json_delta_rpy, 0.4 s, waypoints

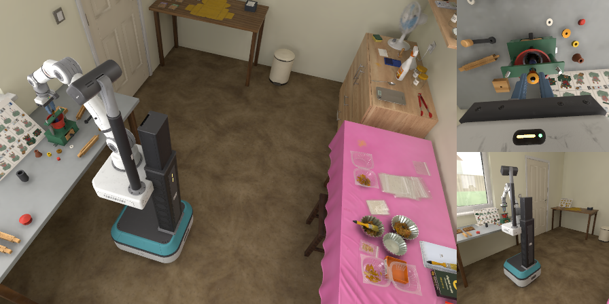R 601 -138 220, 6 0 -100, 0 100 0, 22. Base. Camera -667 831 1441, 12 -63 -77, -96 -27 7

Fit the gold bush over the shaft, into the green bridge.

{"arm": {"position": {"x": 4.5, "y": 0.1, "z": -5.2}, "rotation": {"roll": -0.2, "pitch": 3.7, "yaw": 0.0}, "grip": 0.00}, "base": {"forward": 0.1, "left": 0.0, "turn_left": 0.0}}
